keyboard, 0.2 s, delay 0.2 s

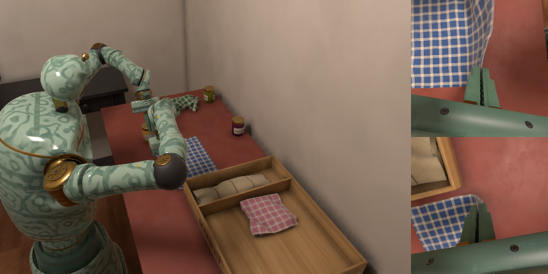R -131 796 887, 6 99 -16, -93 0 -36, 2. L -227 796 1123, 18 86 -48, -98 14 -12, 2. Base. Camera 906, 0 60 80, 100 1 0

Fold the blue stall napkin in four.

R> d18 w7 L> d18 r1 w7
